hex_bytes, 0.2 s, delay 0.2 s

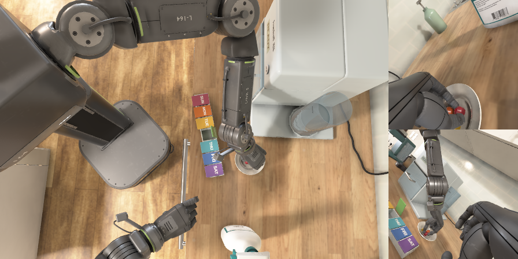R -12 725 -81, 39 88 26, 75 -47 47, 25, tips 13 13 90, 13 66 91, 5 37 62, -8 33 55, -18 33 50. L 184 888 36, 0 100 0, -78 0 62, 3, tips 13 -29 104, 13 -51 105, 5 -37 56, -8 -34 50, -17 -33 46. Camera 906, 1 99 16, 100 -1 0

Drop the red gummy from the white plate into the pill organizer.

800800800800800800AF880080080080080080080080080080080080080080080087C83875885F78E8D2FFF800800800800800800800800800800800800800800800
